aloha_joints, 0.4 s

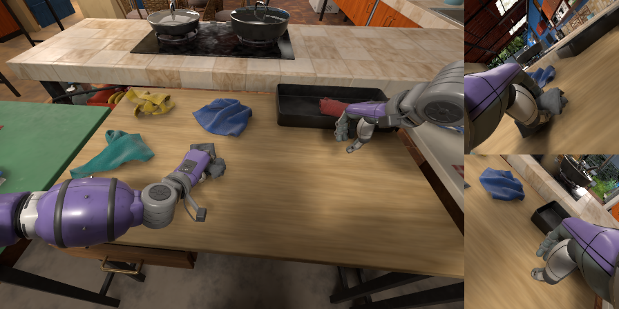R joints 114 73 -95 115 -116 53 -141, 516 -277 952, 0 0 -100, 98 20 0, 22, tips 15 28 124, 21 65 125, 4 65 125, -13 66 122. L joints 82 45 -98 111 -24 -51 99, 533 70 823, 50 -17 -85, -80 28 -52, 12, tips 16 -34 124, 21 -62 126, 4 -61 125, -13 -58 122. Torso joints 426. Base. Head 0 49. Camera 166 0 1305, 66 0 -75, 0 -100 0
[1.423, 0.791, -1.707, 1.929, -0.427, -0.886, 1.722, 0.13, 0.016, -0.034, 0.124, 0.021, -0.062, 0.126, 0.004, -0.061, 0.125, -0.013, -0.058, 0.122, 1.989, 1.269, -1.658, 1.999, -2.028, 0.926, -2.461, 0.23, 0.015, 0.028, 0.124, 0.021, 0.065, 0.125, 0.004, 0.065, 0.125, -0.013, 0.066, 0.122, 0.426, 0.000, 0.000, 0.000, 0.001, 0.850]

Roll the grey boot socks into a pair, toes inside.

[1.419, 0.787, -1.704, 1.924, -0.430, -0.883, 1.726, 0.00, 0.016, -0.043, 0.121, 0.021, -0.055, 0.123, 0.005, -0.057, 0.123, -0.012, -0.056, 0.122, 1.989, 1.268, -1.658, 1.997, -2.027, 0.926, -2.462, 0.24, 0.015, 0.028, 0.124, 0.021, 0.066, 0.125, 0.004, 0.066, 0.125, -0.013, 0.066, 0.122, 0.426, 0.000, 0.000, 0.000, 0.002, 0.849]
